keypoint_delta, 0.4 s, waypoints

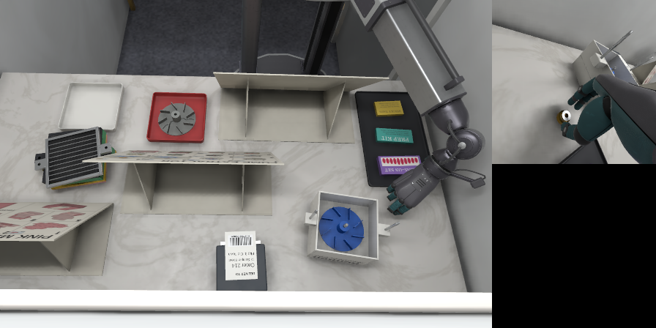R 442 862 259, -1 100 -1, -77 -1 -64, 33, tips 15 24 122, 24 71 123, 6 72 123, -8 31 78, -18 32 70. Base. Camera 902, 2 92 40, 100 -3 0

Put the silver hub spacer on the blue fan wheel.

R500514499497500498504501504t500499500i500501499m500500500r500500499l501500500 B500500500
